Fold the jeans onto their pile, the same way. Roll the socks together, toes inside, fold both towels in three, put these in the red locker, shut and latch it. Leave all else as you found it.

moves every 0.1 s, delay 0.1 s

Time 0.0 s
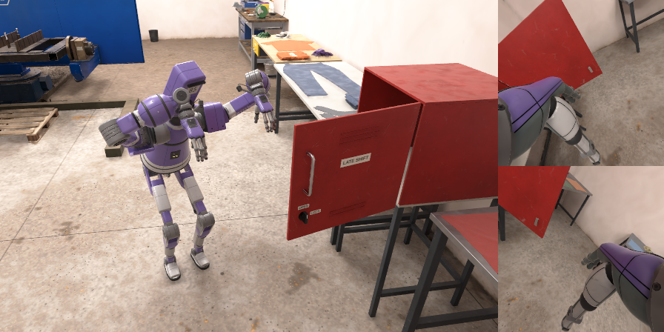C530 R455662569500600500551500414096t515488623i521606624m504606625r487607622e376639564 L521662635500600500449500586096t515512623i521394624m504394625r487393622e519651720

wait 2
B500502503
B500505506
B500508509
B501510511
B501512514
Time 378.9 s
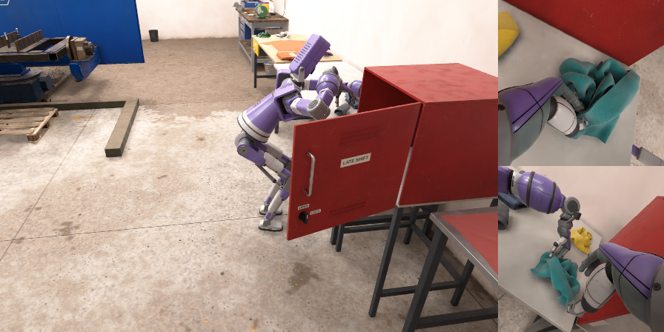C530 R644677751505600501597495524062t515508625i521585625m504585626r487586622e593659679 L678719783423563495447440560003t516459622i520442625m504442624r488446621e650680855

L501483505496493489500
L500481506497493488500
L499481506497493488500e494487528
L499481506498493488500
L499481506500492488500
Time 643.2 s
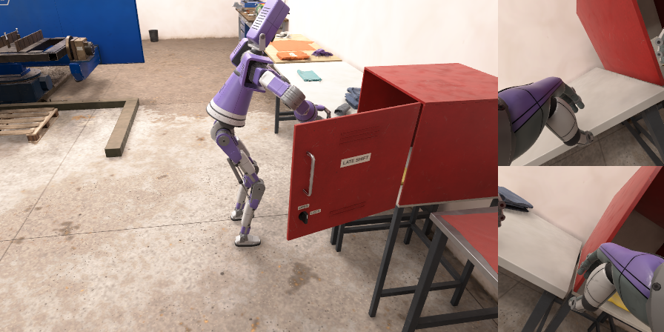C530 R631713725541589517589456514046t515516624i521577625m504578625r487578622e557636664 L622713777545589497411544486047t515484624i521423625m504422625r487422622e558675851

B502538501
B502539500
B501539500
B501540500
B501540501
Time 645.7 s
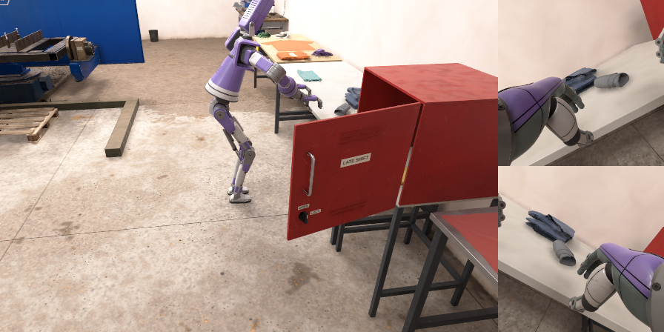C530 R616713836541589518589456515046t515516624i521577625m504578625r487578622e543636774 L607713888545589497412544485047t515484624i521423625m504422625r487422622e542675961

B501542500
B501542501
B501542501
B501541500
B501540500
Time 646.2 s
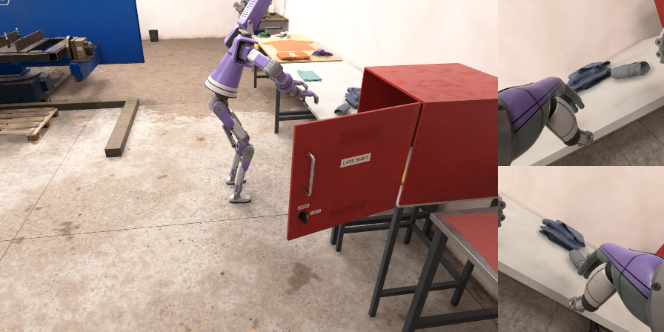C530 R613713858541589518589456515046t515516624i521577625m504578625r487578622e540636797 L604713911545589497412544485047t515484624i521423625m504422625r487422622e539675983

B502540500
B502540501
B501539501
B501538500
B501538500
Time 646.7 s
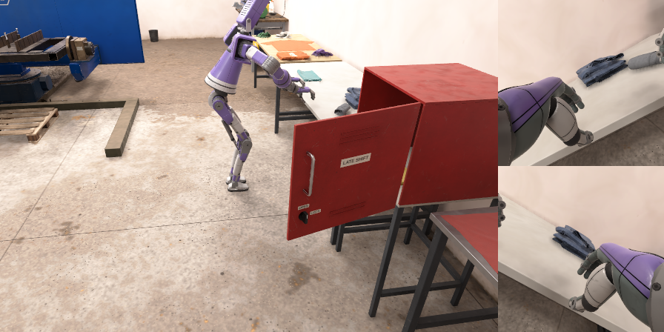C530 R611713880541589518589456515046t515516624i521577625m504578625r487578622e537636818 L601713932545589497412544484047t515484624i521423625m504422625r487422622e536675999

B501538500
B501538501
B501538501
B501537500
B502536500
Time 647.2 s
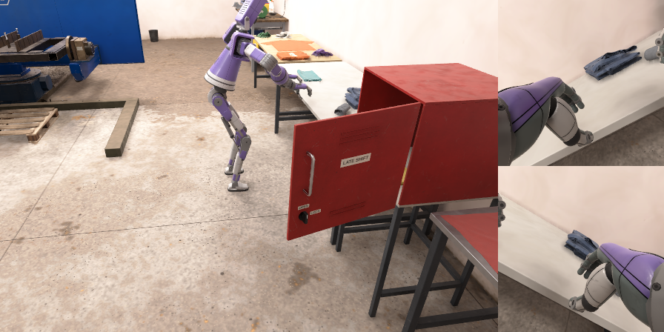C530 R607713900541589518589456516046t515516624i521577625m504578625r487578622e534636838 L598713952545589497412544484047t515484624i521423625m504422625r487422622e533675999

B502536500
B501534501
B501534501
B501534500
B501533500
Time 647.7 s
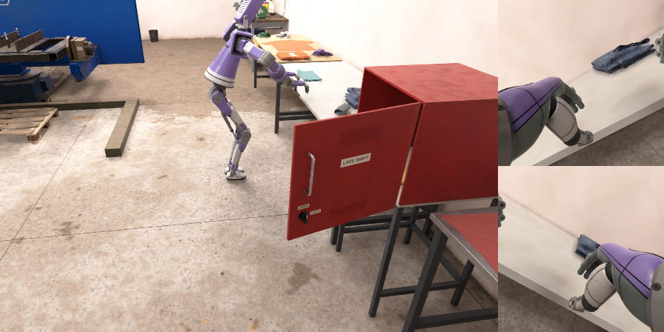C530 R605713918541589518588456516046t515516624i521577625m504578625r487578622e532636856 L595713971545589497412544484047t515484624i521423625m504422625r487422622e530675999

B501532500
B501532500
B501531500
B501530501
B501529501
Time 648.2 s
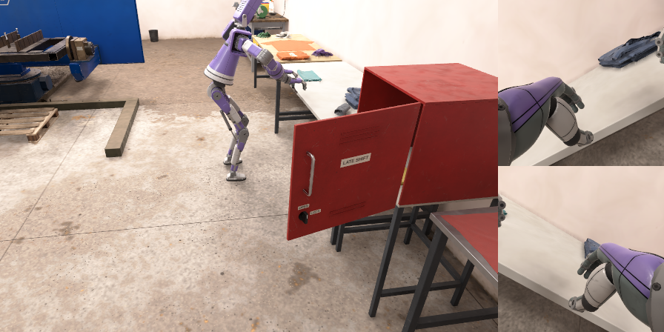C530 R603713935541589518588456516046t515516624i521577625m504578625r487578622e530636873 L593713988545589497412544484047t515484624i521423625m504422625r487422622e528675999

B501528500
B501528500
B501527500
B501526500
B500524500
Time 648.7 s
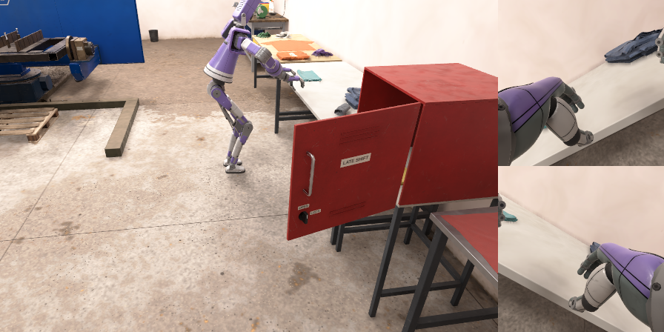C530 R600713950541589518588456516046t515516624i521577625m504578625r487578622e528636888 L591713999545589497412544484047t515484624i521423625m504422625r487422622e526675999

B500524501
B501523501
B501522500
B501521500
B501520500
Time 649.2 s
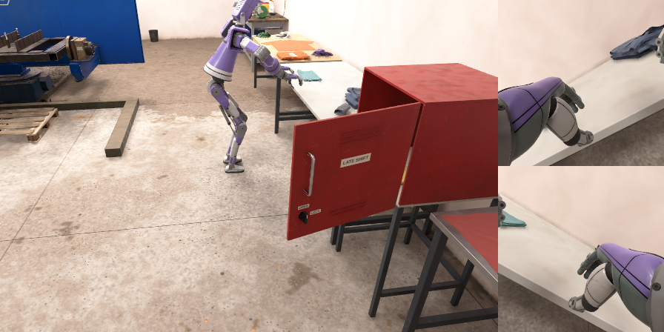C530 R599713963541589518588456516046t515516624i521577625m504578625r487578622e526636900 L589713999545589497412544484047t515484624i521423625m504422625r487422622e524675999

B501519500
B500518500
B500517500
B500516500
B501515500
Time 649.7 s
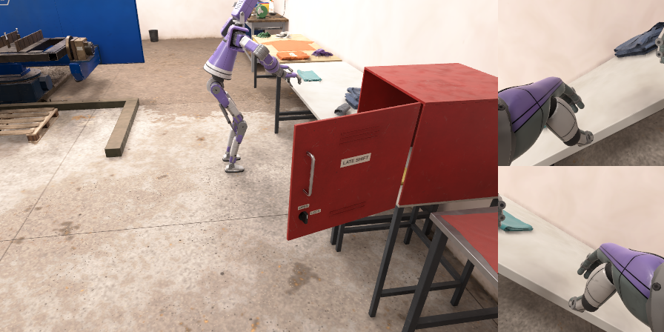C530 R597713972541589518588456516046t515516624i521577625m504578625r487578622e524636909 L587713999545589497412544484047t515484624i521423625m504422625r487422622e522675999

B501514501
B501513501
B500512500
B500511500
B500510500
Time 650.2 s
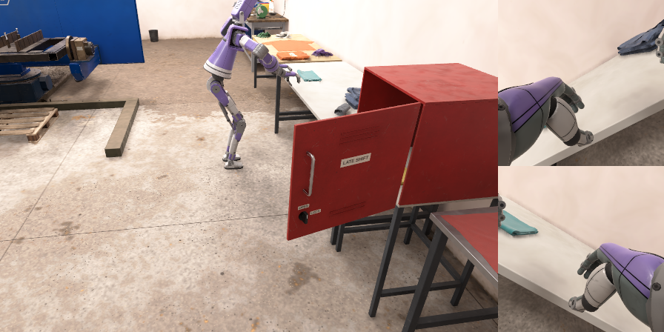C530 R596713980541589518588456516046t515516624i521577625m504578625r487578622e524636916 L586713999545589497412544484047t515484624i521423625m504422625r487422622e521675999

B500509500
B500507500
B500506500
B500505500
B500504500
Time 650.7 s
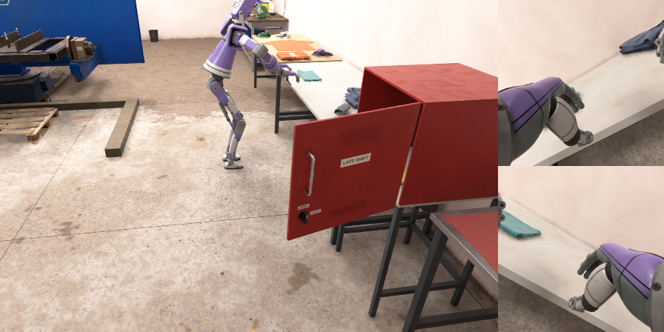C530 R595713984541589518588456516046t515516624i521577625m504578625r487578622e523636920 L586713999545589497412544484047t515484624i521423625m504422625r487422622e520675999

B501503500
B501502500
hold
B500502500
B502506500
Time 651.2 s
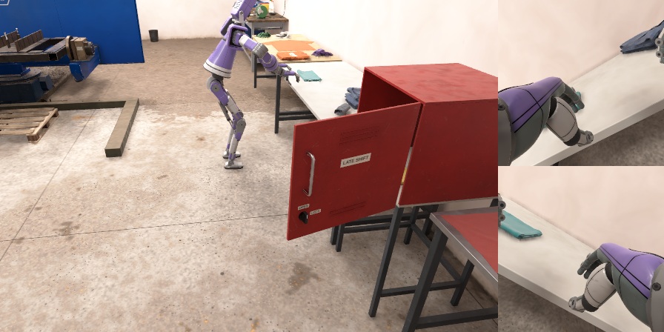C530 R596713985541589518588456516046t515516624i521577625m504578625r487578622e523636921 L586713999545589497412544484047t515484624i521423625m504422625r487422622e521675999

B505510500
B508514500
L501501501 B510518500
B512522500
B514526500
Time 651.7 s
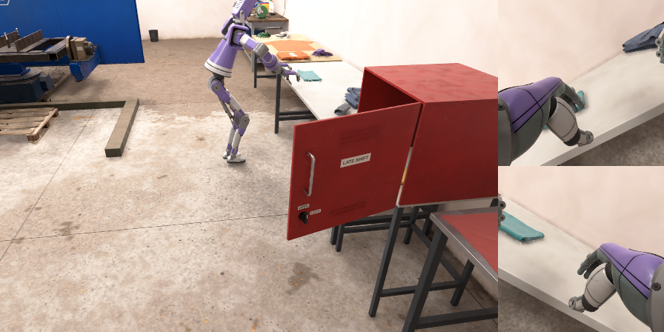C530 R598713992541589518588456516046t515516624i521577625m504578625r487578622e526636929 L588713999545589498412544484047t515484624i521423625m504422625r487422622e523675999

B516529500
B517532501
B519534501
B519536500
B520537500
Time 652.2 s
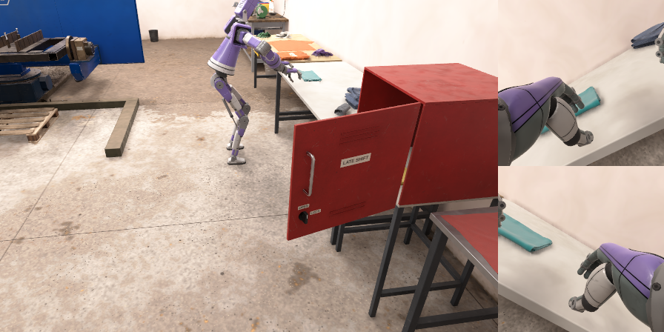C530 R604713999541589518588456516046t515516624i521577625m504578625r487578622e532636948 L594713999545589498412544484047t515484624i521423625m504422625r487422622e529675999

B521538500
B521538500
B521539500
B520538501
B520537501
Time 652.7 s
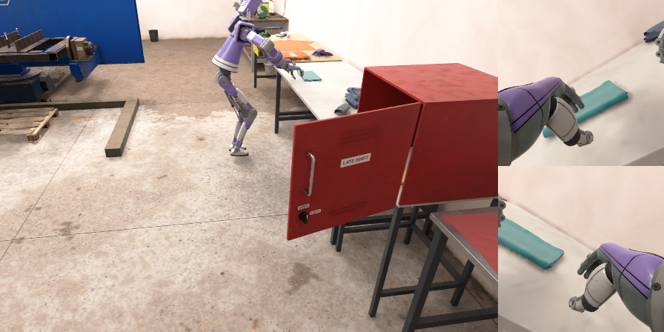C530 R611713999541589518588456516046t515516624i521577625m504578625r487578622e539636971 L601713999545589497412544484047t515484624i521423625m504422625r487422622e536675999

B519535500
B519534500
B517530500
B515528500
B513524500
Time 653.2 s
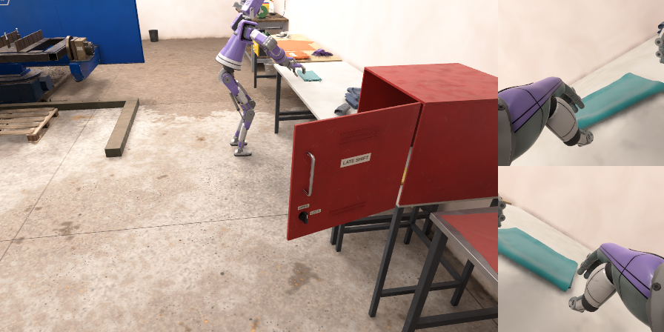C530 R617713999541589518588456516046t515516624i521577625m504578625r487578622e545636989 L607713999545589497412544484047t515484624i521423625m504422625r487422622e542675999

B511521500
B509517500
B507512500
B504508500
hold
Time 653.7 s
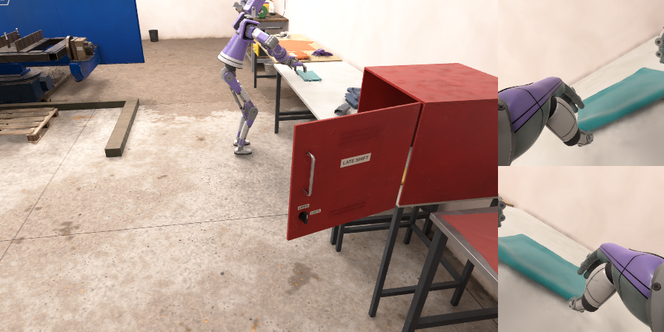C530 R621713999541589518588456516046t515516624i521577625m504578625r487578622e548636998 L611713999545589497412544484047t515484624i521423625m504422625r487422622e545675999

hold
hold
hold
hold
hold
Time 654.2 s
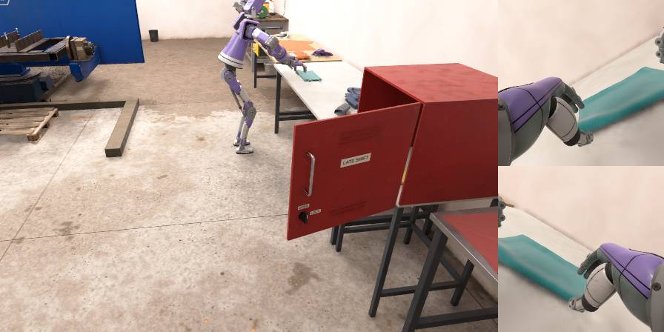C530 R620713999541589518588456516046t515516624i521577625m504578625r487578622e548636998 L611713999545589498412544484047t515484624i521423625m504422625r487422622e545675999

hold
hold
R507503502499501504500t500497500i500503500m500503500r500503500 L509503500500500504500t500503500i500497500m500497500r500497500
R513506503497501507500m500502500 L518506501500501508500
R516507504497501509500t500494500i500505500m500505500r500505500 L522508502500501510500t500505500i500495500m500495500r500495500
